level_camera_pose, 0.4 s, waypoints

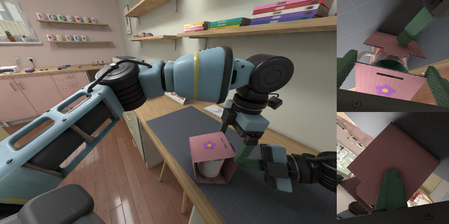R 216 328 228, -84 36 40, 5 79 -61, 0. L 189 261 246, -4 100 0, -3 0 -100, 103. Base. Camera 1262, 0 52 85, 100 0 0
R554582307416536540505579439000 L547565311496600500497500400103 B500500500

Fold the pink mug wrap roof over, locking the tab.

L554567311490599501497501400100
